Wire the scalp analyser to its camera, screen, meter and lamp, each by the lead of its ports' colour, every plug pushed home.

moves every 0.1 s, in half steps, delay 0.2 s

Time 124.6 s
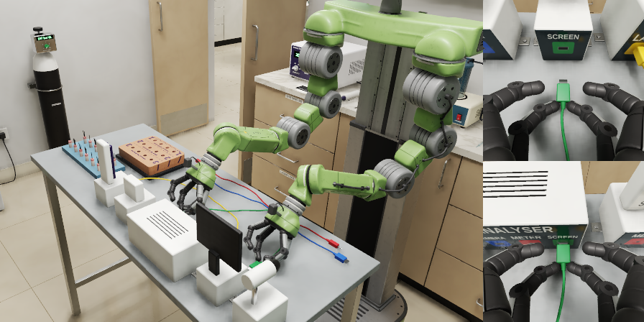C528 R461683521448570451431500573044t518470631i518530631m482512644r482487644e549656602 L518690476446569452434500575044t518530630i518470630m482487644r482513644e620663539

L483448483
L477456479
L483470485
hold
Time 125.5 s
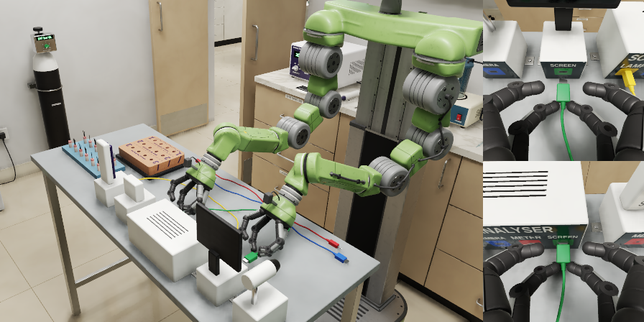C528 R461683521448570451431500573044t518470631i518530631m482512644r482487644e549656602 L515680473446569452434500575044t518530630i518470630m482487644r482513644e614659536

L481514484
L486504486
L489502487
L489500487
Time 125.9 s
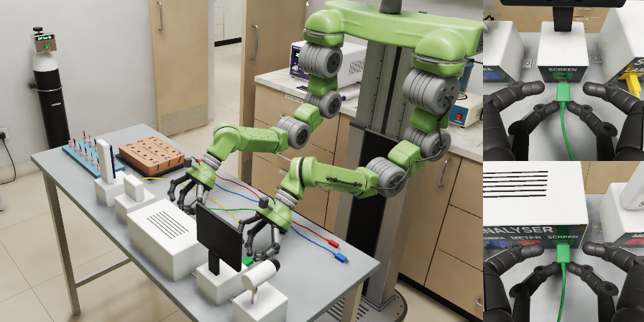C528 R461683521448570451431500573044t518470631i518530631m482512644r482487644e549656602 L511682470446569452434500575044t518530630i518470630m482487644r482513644e611659534

L489502489
L486502486
hold
hold
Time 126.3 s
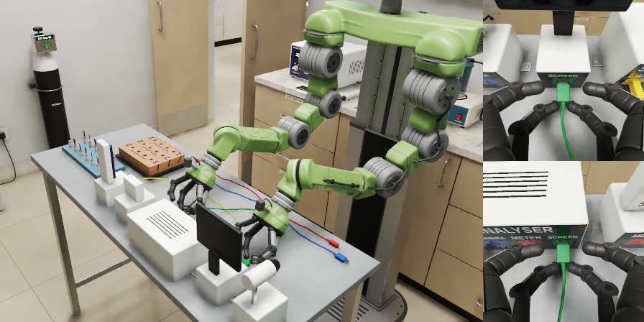C528 R461683521448570451431500573044t518470631i518530631m482512644r482487644e549656601 L510682468446570453434500575044t518530630i518470630m482487644r482513644e609658532

L490502491
hold
R493502492
R490502491 L487504488
R487504488 L483506485
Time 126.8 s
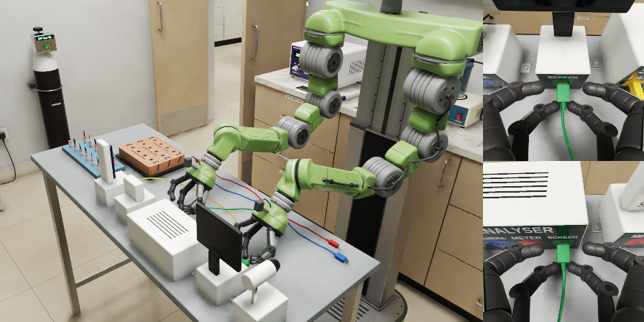C528 R461683521448570451431500573044t518470631i518530631m482512644r482487644e549656601 L509682468446570453434500575044t518530630i518470630m482488643r482513644e608658532

R483506483 L482506481
R480506482 L479508478
R477506479 L475508475
R476508477 L475508475
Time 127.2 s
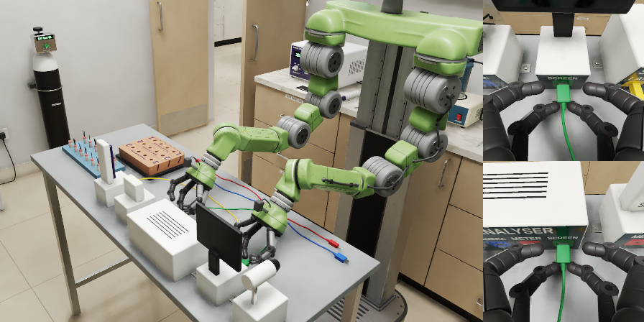C528 R460682521448570451432500573044t518470631i518530631m482512644r482487644e548655600 L509682468446570453434500575044t518530630i518470630m482488643r482513644e607658531

R479508480 L477504479
R483504483 L479504480
R490502491 L487502488
R499500498 L496502495
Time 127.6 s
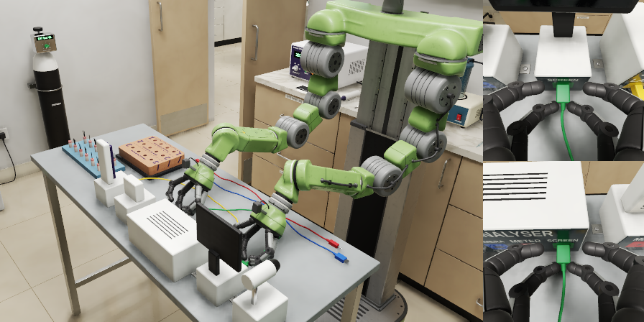C528 R460683520448570451432500573044t518470631i518530631m482512644r482487644e547655599 L508683467447571453434500575044t518530630i518470630m482487643r482513643e606657531

R500500500 L497500497
hold
hold
hold
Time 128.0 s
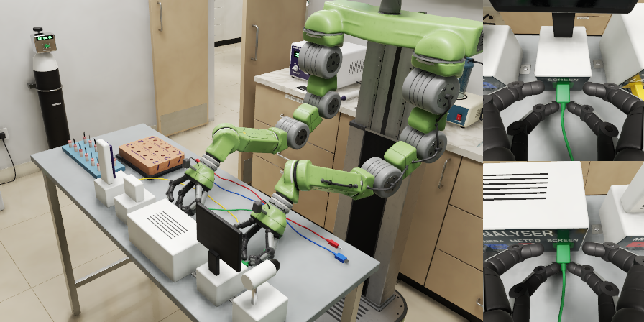C528 R460683520448570451431500573044t518470631i518530631m482512644r482487644e548656601 L509683467446570453434500575044t518530630i518470630m482487643r482513643e608658532

Lm500487499r500513499
Lm500490497r500510497
Lm500490497r500510497
Lm500492501r500508501
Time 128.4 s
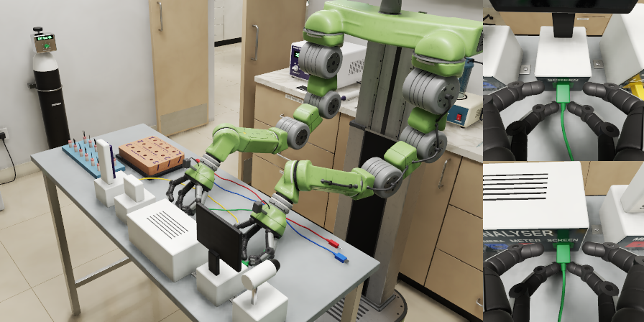C528 R460683520448570451431500573044t518470631i518530631m482512644r482487644e549656601 L508683467446570453434500575044t518530630i518470630m482482641r482518642e607658532

Lm500499504r500502504
Lm500504504r500497504
Lm500504504r500497504
Lm500502503
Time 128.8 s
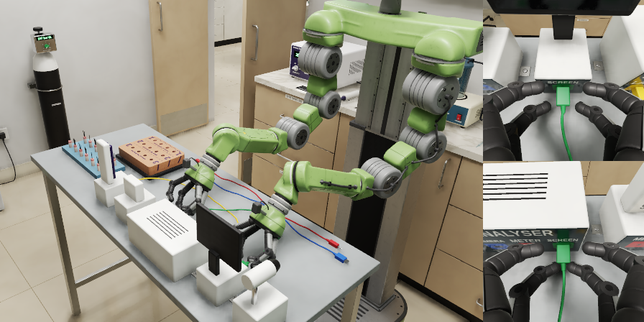C528 R460683520448570451431500573044t518470631i518530631m482512644r482487644e549656601 L508683467446569452434500575044t518530630i518470630m482477644r482524644e608658532

hold
hold
Lr500499500
hold
L503500501
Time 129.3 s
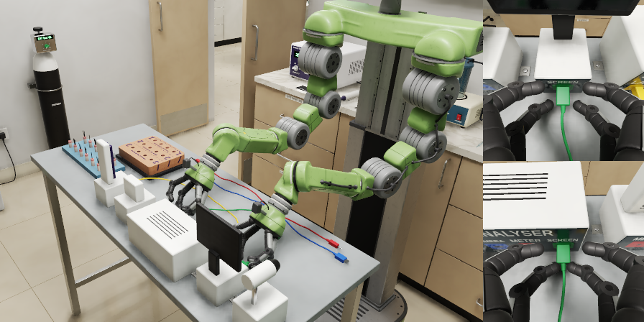C528 R460683520448570451431500573044t518470631i518530631m482512644r482487644e549656601 L508683467446569452434500575043t518529631i518470630m482479647r482522646e608658532

hold
hold
L501498502500498500500
hold
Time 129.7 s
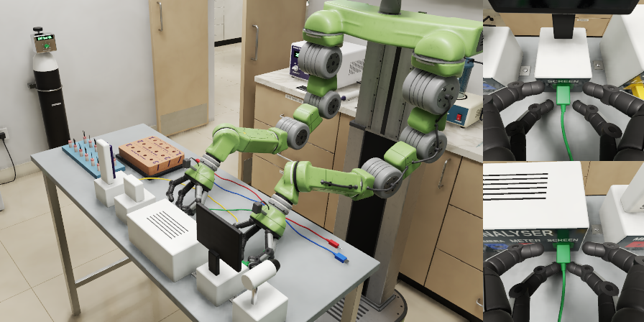C528 R460683520448570451431500573044t518470631i518530631m482512644r482487644e549656601 L508683467446569452434500575044t518530630i518470630m482479647r482521646e608658532

Rm500499498r500502498
Rm500512498r500489498
Rm500510497r500490497
Rm500512498r500490497
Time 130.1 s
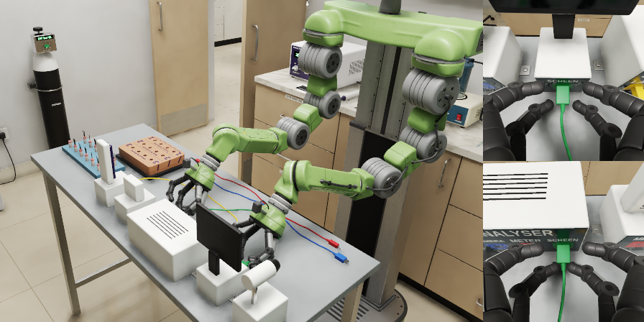C528 R460683520448570451431500573044t518470631i518530631m482514642r482486642e549656601 L508683467446569452433500575044t518530630i518470630m482479647r482521646e608658532

Rm500506502r500494502
Rm500500504r500499504
Rm500496504r500503504
Rm500497503r500503503
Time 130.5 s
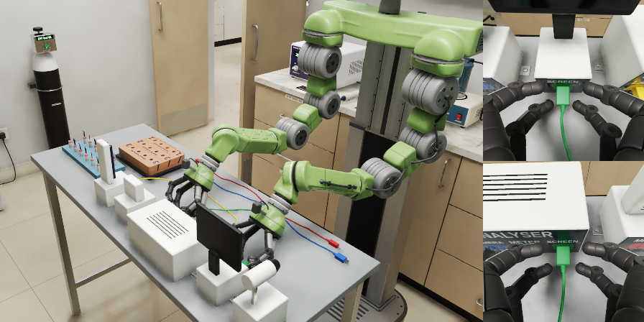C528 R459683520448570451431500573044t518470631i518530631m482525643r482475643e549656601 L508683467446569452433500575044t518530630i518470630m482479647r482521646e608658532

Rm500498502r500502502
hold
hold
R516482519500504500500 L517482517500498500500
R527468541500510500500 L535468534500492500500
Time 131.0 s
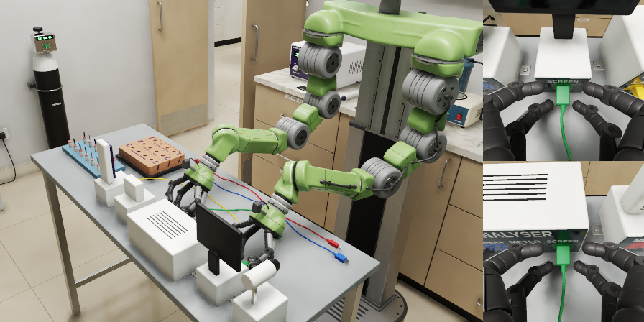C528 R459683520448570451431500573044t518470631i518530631m482521646r482478646e549656601 L508683467446569452433500575044t518530630i518470630m482479647r482521646e608658532

R523464568500524500500 L554466533500476500500
R509470589500540500500 L566472526500458500500
R501478596500548500500 L568478525500448500500
R502484598500552500500 L564482531500446500500
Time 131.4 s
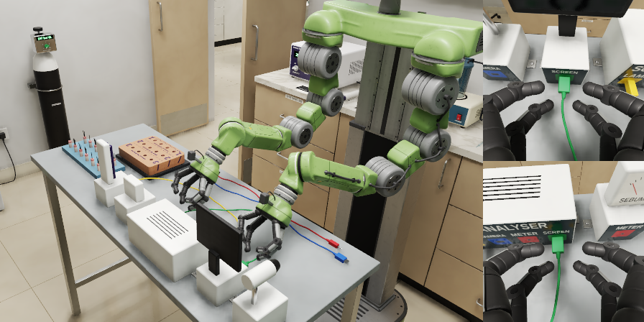C528 R463678530442569457441500581044t518470631i518530631m482521646r482478646e556656607 L516677472452569446425500566044t518530630i518470630m482479647r482521646e613659537

R503486600502554499500 L560488539502444499500
R507488600502554499500 L557490546501444497500
R510492597503556501500 L552494551499444498500
R511496594503556501500 L547496555499442498500
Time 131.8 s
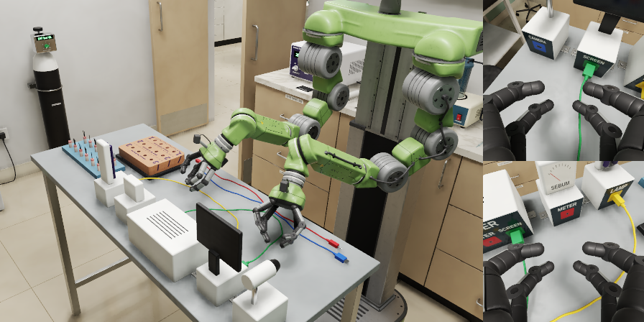C528 R463674552431570481474501597044t518470631i518530631m482521646r482478646e562656613 L530674479476569432405499532044t518530630i518470630m482479647r482521646e615657541

R511498588500556500500 L539500556502442499500
R512500581500556500500 L533502556502442499500
R511500571502556499500 L529502551499442498500
R510502558502554499500 L522502545499444498500
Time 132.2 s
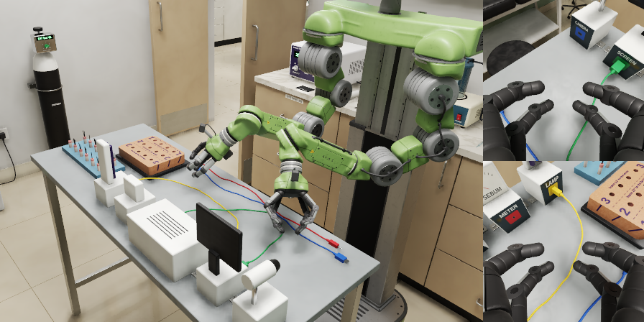C528 R465674572429570509514501599044t518470631i518530631m482521646r482478646e564656615 L541674490505570428400499492044t518530630i518470630m482479647r482521646e609652544

R510502548502552499500 L515502539502446499500
R508502538502548499500 L512502532503452501500
R506500521502532499500 L509502518500470500500
L507500506500488500500
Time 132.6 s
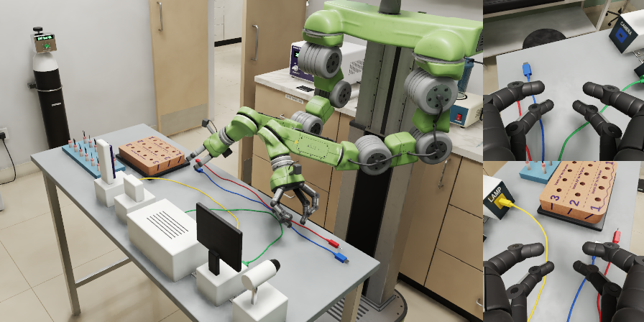C528 R468674585439570538553501585044t518470631i518530631m482521646r482478646e560653611 L546674500536569437413500450044t518530630i518470630m482479647r482521646e600640544

hold
R503498501501500502500
R503498501
hold
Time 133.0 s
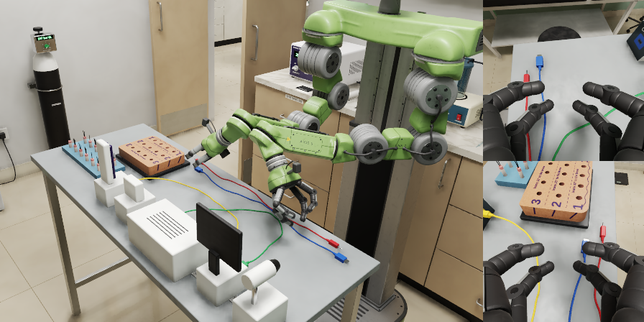C528 R468674586442570542558500582044t518470631i518530631m482521646r482478646e559653610 L546675501539569439416500446044t518530630i518470630m482479647r482521646e599637544

hold
B492497501
L503498501 B480493502
B471490502
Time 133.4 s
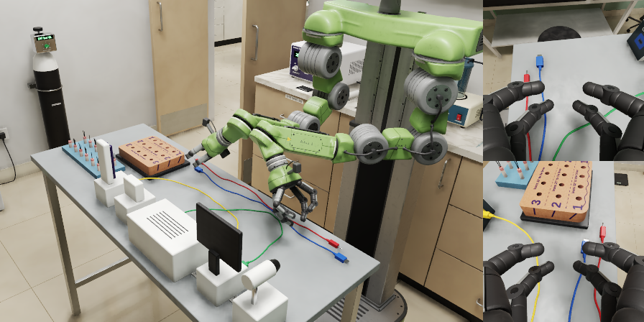C528 R468675587441569542558500582044t518470631i518530631m482521646r482478646e560653611 L547675501539570440416500446044t518530630i518470630m482479647r482521646e599637545

B472490501
B482494501
hold
hold
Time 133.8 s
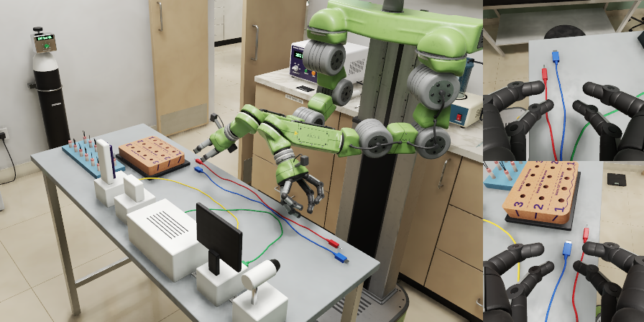C528 R475674599441569541557501582044t518470631i518530631m482521646r482478646e565653621 L554673514539569439416499445044t518530630i518470630m482479647r482521646e605637555

hold
hold
hold
hold
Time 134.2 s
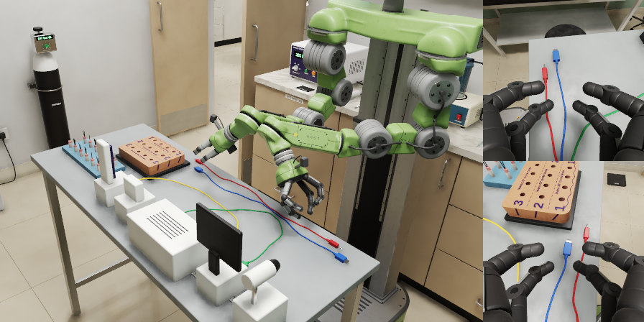C528 R473675594441569542557499582044t518470631i518530631m482521646r482478646e565653620 L552675509540570440416500445044t518530630i518470630m482479647r482521646e605637554

hold
hold
hold
R493504503500504500500 L525506466500496500500
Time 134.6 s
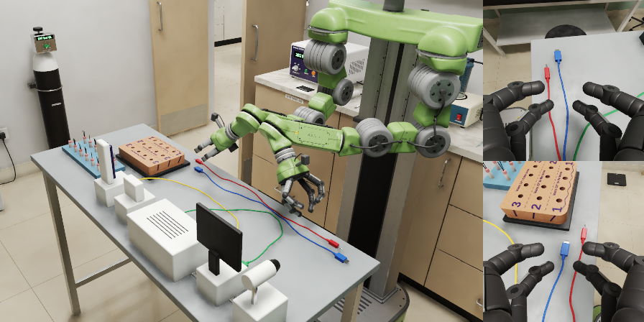C528 R474674596441569541557500582044t518470631i518530631m482521646r482478646e565653621 L553674511539569440416500445044t518530630i518470630m482479647r482521646e605637555

R487508511500510500500 L552510441500494500500
R484510515500514500500 L563512430500492500500
R485514512500516500500 L563516430500490500500
R485524510500520500500 L558524434500486500500
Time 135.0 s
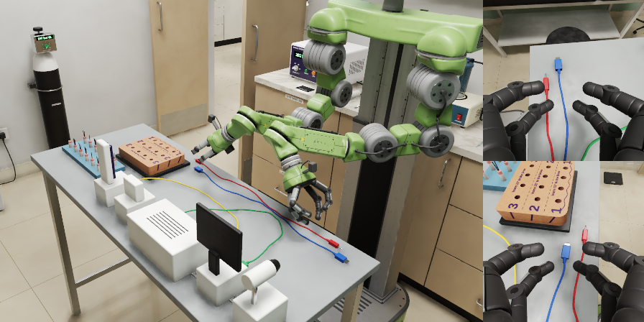C528 R471676598444569545562500578044t518470631i518530631m482521646r482478646e562653619 L561676501542570441419500442044t518530630i518470630m482479647r482521646e610641552

R485532510500520500500 L548532442500486500500
R488540509500516500500 L535542458499490498500
R494546507500510500500 L524546473499494498500
R500542504 L513542489
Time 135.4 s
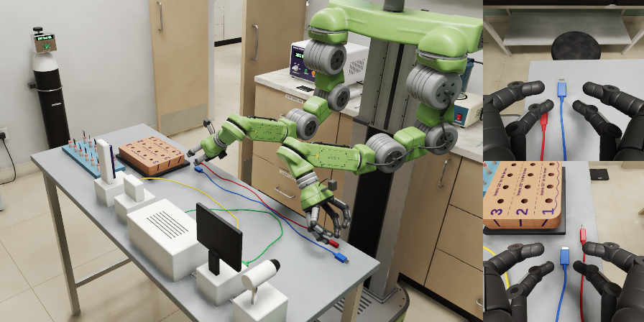C528 R468683600451570552573499569044t518470631i518530631m482521646r482478646e557654616 L571683489547570446424501435044t518530630i518470630m482479647r482521646e614648548

R501534502 L506536498
R503520501 L503520501
hold
hold
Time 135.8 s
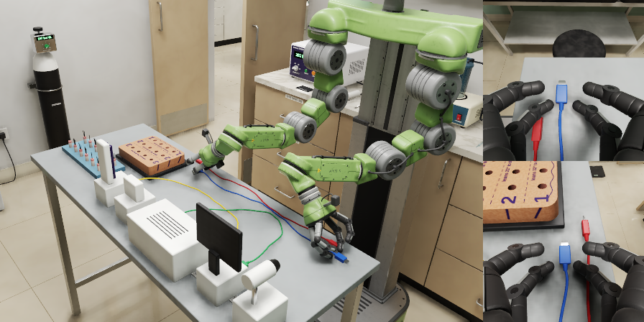C528 R467691601452569553574499567044t518470631i518530631m482521646r482479646e557656616 L573691487548569446425501434044t518530630i518470630m482479647r482521646e615652547

Rr500501501 Lm500499500r500490500
Rm500500501 Lr500478491
Rr500501502 Lm500515498r500483494
Lm500501500r500488498
Lm500502500r500483489
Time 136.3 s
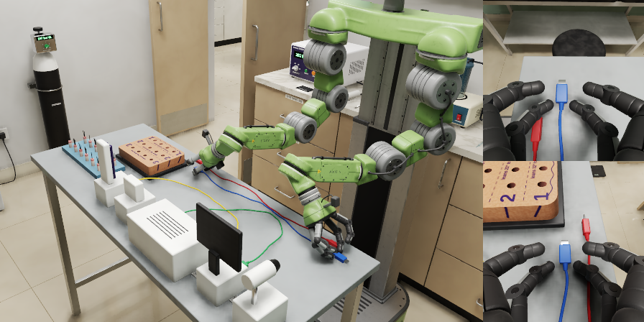C528 R467691601451569553574500568044t518470631i518530631m482521647r482479647e557656616 L573691487548569446425501434044t518530630i518470630m482479646r482507642e615652547

Rm500500499r500499499 Lm500518493r500485489
Rr500498498 Lm500512499r500490491
Rr500498497 Lm500522490r500493492
Rr500498497 L503500501m500521490r500495496
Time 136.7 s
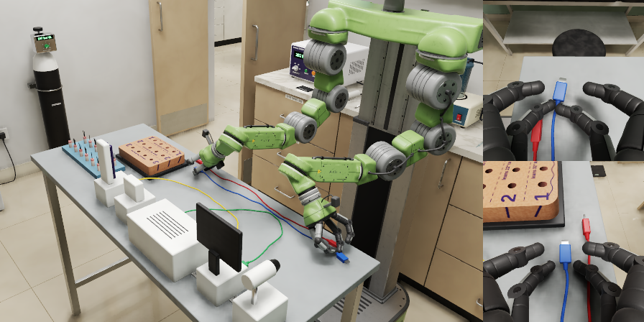C528 R468691600451569553574500568044t518470631i518530631m482521647r482479647e557656616 L573691487548569446425501434044t518530630i518470630m482485646r482494635e615652547

Rr500499499 Lm500519491r500497498
Rm500501501r500500501 Lm500519490
Rm500501502r500501502
Rm500502502 Lm500495500r500505507
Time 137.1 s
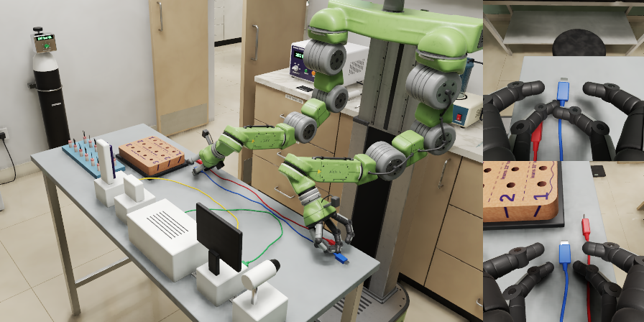C528 R468691601452569553574499568044t518470631i518530631m482521646r482478644e557656616 L573691487548569446425501434044t518530630i518470630m482488646r482494632e615652548

Lm500491501r500520511
Rm500503501 Lr500521511
Lm500493501r500522509
Rm500504500 Lm500492501r500523507
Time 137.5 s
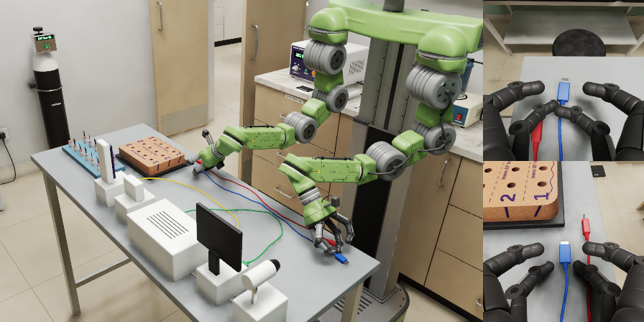C528 R468691600452569553574499568044t518470631i518530631m482521647r482479646e557656616 L573691487548569446425501434044t518530630i518470630m482483646r482504639e615652548

Rm500504499 Lm500497500r500524506
Lm500501500r500524504
Rm500503499 Lr500522503
Rm500500499r500500501 Lr500516503
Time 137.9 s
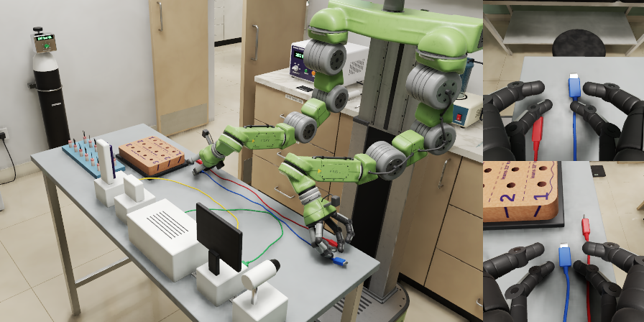C528 R468691601452570553574500568044t518470631i518530631m482523646r482479646e557656616 L573691487548569446425500434044t518530630i518470630m482476647r482522646e615652548

Rm500498500 Lr500506503
Rm500497501r500501501 Lr500501503
hold
Rr500500501 Lr500502502
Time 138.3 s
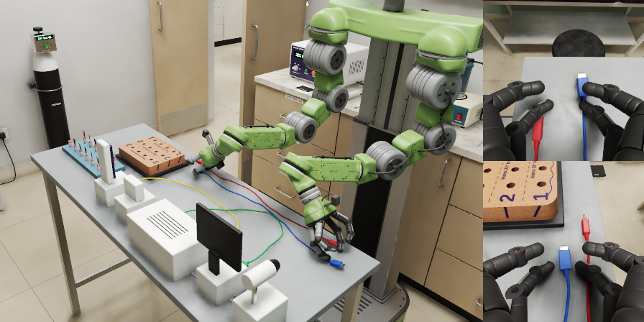C528 R468691601452570553574500568044t518470631i518530631m482523646r482479647e557656616 L573690487547569446425500434044t518529631i518470630m482479647r482531648e615652548

Rm500491500r500499500 Lr500503502
Rm500478491r500499500
Rm500478491r500514499
Rm500479489r500520494
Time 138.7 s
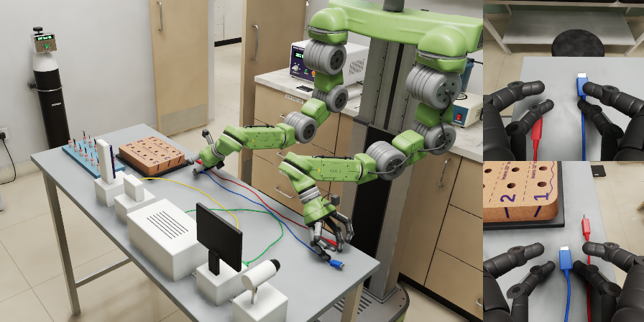C528 R468691601451570553574500568044t518470631i518530631m482517647r482479647e557656616 L572690487547570446425499434044t518530630i518470630m482479647r482529649e615652548

Rm500480488
hold
hold
hold
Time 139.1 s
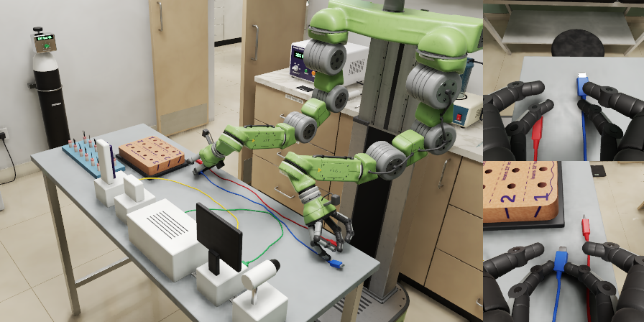C528 R468690601451570553574500568044t518470631i518530631m482507642r482480648e557656616 L572690487547570446425499434044t518530630i518470630m482479647r482529650e615652548

hold
R502502499
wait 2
Rm500513500r500499497
Rm500511499r500496497
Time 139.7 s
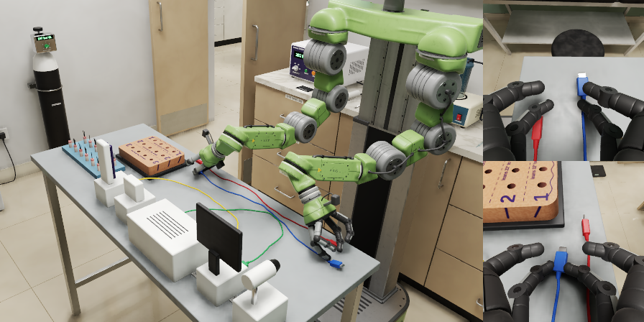C528 R468690601451569553574500568044t518470631i518530631m482507641r482479648e557656616 L572690487547570446425499434044t518530630i518470630m482479647r482529650e615652548

Rm500510498r500495497
Rm500513500r500495498
Rm500507502r500497501
Rm500503503r500501502
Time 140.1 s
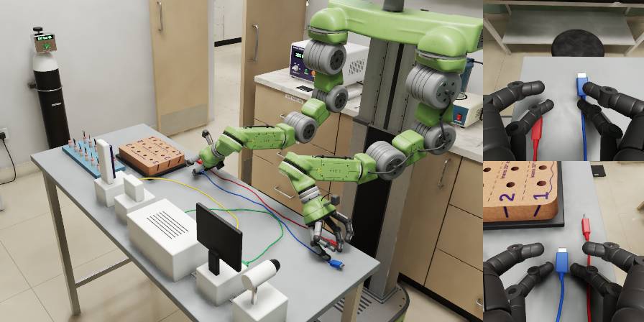C528 R468691601452570553574500568044t518470631i518530631m482519640r482476644e557656616 L572690487547570446425499434044t518530630i518470630m482479647r482529650e615652548

Rm500498504r500503502
Rr500506502
Rr500509502
Rr500510502
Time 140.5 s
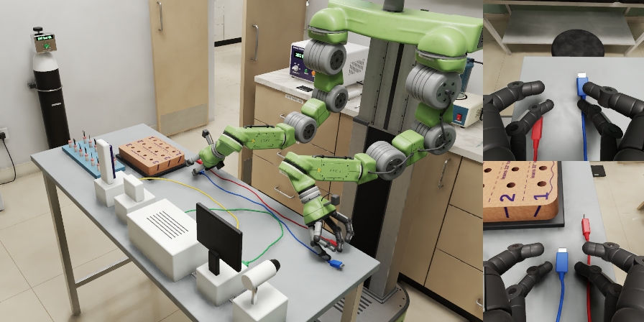C528 R468691601452570553574500568044t518470631i518530631m482522644r482477647e557656616 L572690487547570446425499434044t518530630i518470630m482479647r482529650e615652548

Rr500508500
Rr500504499
Rr500498497
R503486501r500490497 L506492498
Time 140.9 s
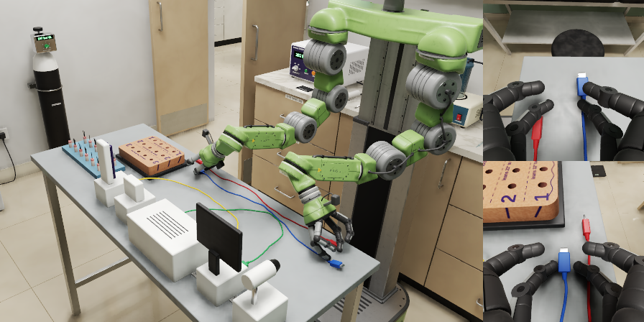C528 R467691601451569553574500568044t518470631i518530631m482521645r482485648e557656616 L572690487547570446425499434044t518530630i518470630m482479647r482529650e615652548

R503454501r500490497 L506460498
R502440499m500500501r500492500 L504444499r500502501
R503464501r500499501 L503464501
R503488501m500500501r500502502
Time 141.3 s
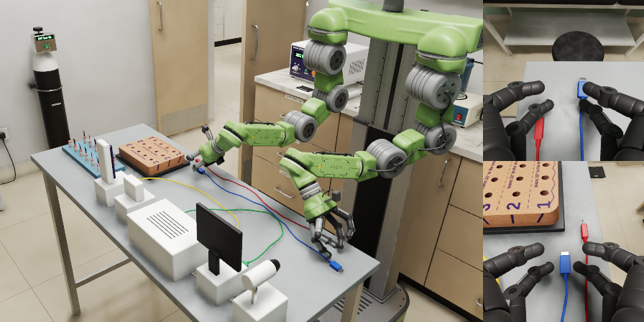C528 R467683600451569553574500568044t518470631i518530631m482521645r482476645e557654615 L573684487547570446425500434044t518530630i518470630m482479647r482532651e615648547

Rr500503501
hold
hold
Rr500501500 Lr500502498
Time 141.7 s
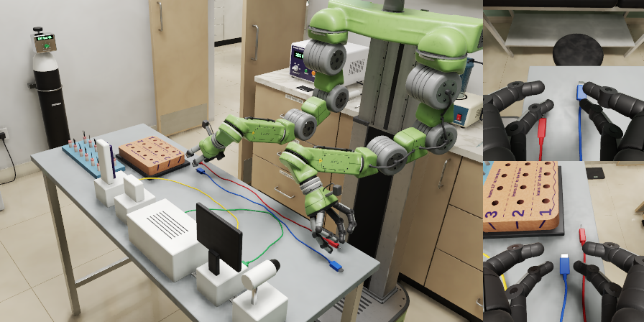C528 R468682601452570553574499568044t518470631i518530631m482522646r482478646e557653615 L573682487548569446425501434044t518530630i518470630m482479647r482532651e615647547

Lr500492497
Lr500490496
Lr500490497
hold
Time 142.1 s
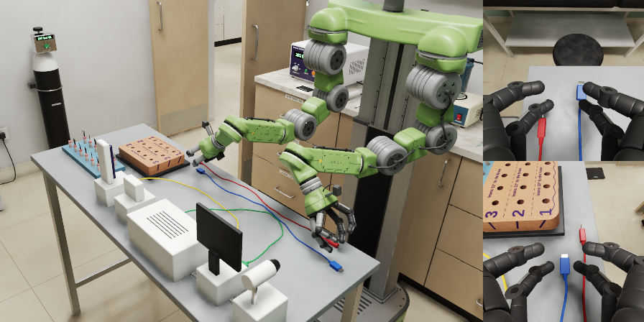C528 R468682601452569553574500568044t518470631i518530631m482521646r482479646e557653615 L573682487548569446425501434044t518530630i518470630m482479647r482527648e615647547

hold
hold
hold
hold
hold
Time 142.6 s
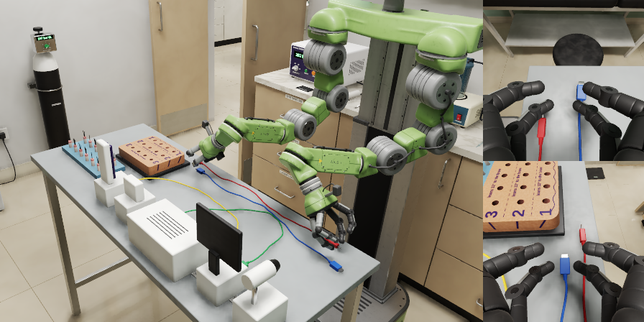C528 R468682601452569553574500568044t518470631i518530631m482521646r482479646e557653615 L573682487548569446425501434044t518530630i518470630m482479647r482521647e614647547

R507508495 L489502478500506500500
R513516490 L479508457500510500500
R513524490 L480522460501512502500
R509530494 L488532475499510503500
R506530498 L496534489498506501500
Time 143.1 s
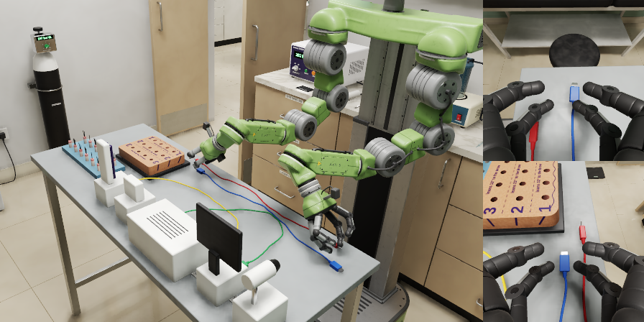C528 R469684599452569553574500568044t518470631i518530631m482521646r482479646e558654615 L569684481546569444422501437044t518530630i518470630m482479647r482521647e612650545

R504526500 L501528497
R503514501 L503516501
hold
L500500500
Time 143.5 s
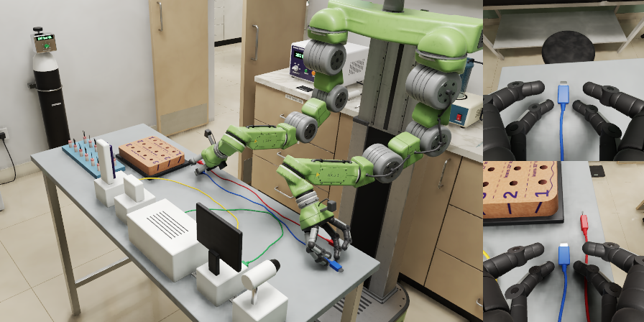C528 R470691599452569553574500568044t518470631i518530631m482521646r482479646e558656615 L568691479543569442420500440044t518530630i518470630m482479647r482521647e612654545

Rr500500501
Lm500508500r500492500
Lm500522491r500478491
Lm500522491r500478491
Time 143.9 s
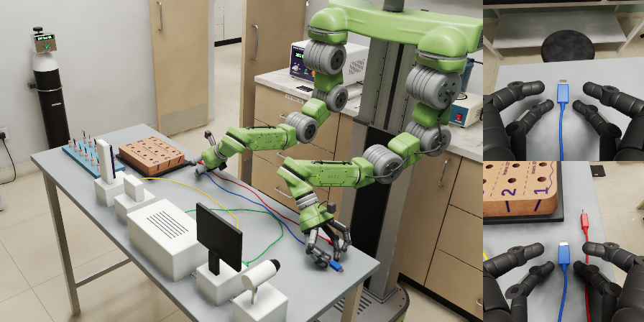C528 R470691599452569553574500568044t518470631i518530631m482521646r482479647e558656615 L568691479543569442420500440044t518530630i518470630m482479647r482521647e612654545

Lm500521489r500479489
Rr500499500 Lm500521489r500479489
hold
hold
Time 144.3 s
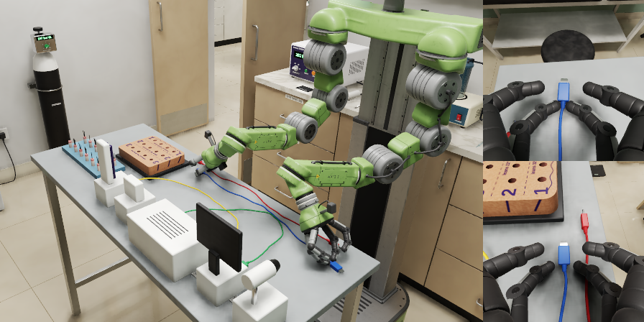C528 R470691599452569553574500568044t518470631i518530631m482521646r482479647e558656615 L568691479543569442420500440044t518530631i518470630m482489644r482511644e612654545

Rr500498499
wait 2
Rm500483497
Rm500478491r500507501
Rm500478490r500521493
